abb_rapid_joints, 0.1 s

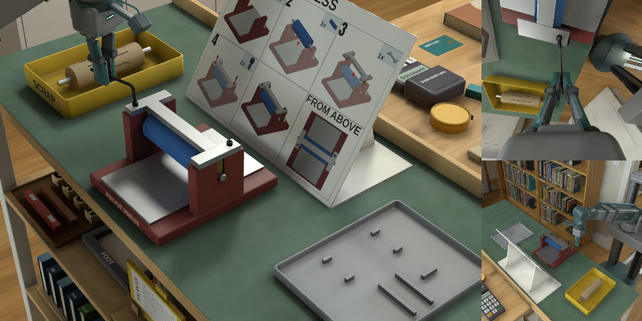R joints 8 112 68 68 0 -112 -114, 598 -78 164, 0 0 -100, -96 -27 0, 3. Torso joints 541. Base. Camera 70 -1090 832, 50 62 -60, 78 -62 0
MoveAbsJ [8.0,111.7,68.2,68.2,-0.2,-111.8,-113.7], vmax, fine, tool0;
g_MoveTo 3.4;
Set_torso [541.4];
Set_base [0.0,0.0,0.0];

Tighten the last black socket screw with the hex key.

MoveAbsJ [7.6,111.1,74.0,74.0,0.1,-111.1,-100.3], vmax, fine, tool0;
g_MoveTo 0.0;
